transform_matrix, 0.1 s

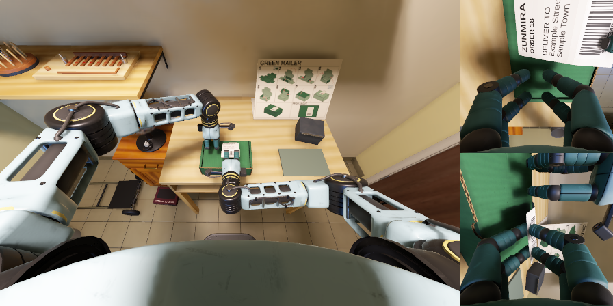R 449 -6 991, 92 -2 -39, 39 0 92, 0, tips 18 -14 129, 19 -3 125, -19 -1 125, -19 -12 128. L 516 73 969, 0 0 -100, -100 1 0, 16, tips 19 16 131, 19 -16 132, -19 -15 131, -19 16 131. Base. Head 0 58. Camera 123 0 1523, 53 0 -85, 0 -100 0
right matrix: 0.017 0.391 0.920 0.449 1.000 0.000 -0.018 -0.006 -0.007 0.920 -0.391 0.991; gripper: 0.000; thumb: 0.018 -0.014 0.129; index: 0.019 -0.003 0.125; middle: -0.019 -0.001 0.125; ring: -0.019 -0.012 0.128
left matrix: -0.010 -1.000 0.002 0.516 -1.000 0.010 0.002 0.073 -0.002 -0.002 -1.000 0.969; gripper: 0.016; thumb: 0.019 0.016 0.131; index: 0.019 -0.016 0.132; middle: -0.019 -0.015 0.131; ring: -0.019 0.016 0.131
base: 0.000 0.000 0.000
head: 0.001 1.011

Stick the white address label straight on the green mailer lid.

right matrix: 0.016 0.501 0.865 0.449 1.000 -0.003 -0.016 -0.006 -0.005 0.865 -0.501 0.980; thumb: 0.018 -0.007 0.126; index: 0.019 -0.012 0.119; middle: -0.019 -0.009 0.120; ring: -0.019 0.000 0.123
left matrix: -0.010 -1.000 -0.001 0.519 -1.000 0.010 0.003 0.067 -0.003 0.001 -1.000 0.978; gripper: 0.015; index: 0.019 -0.016 0.131
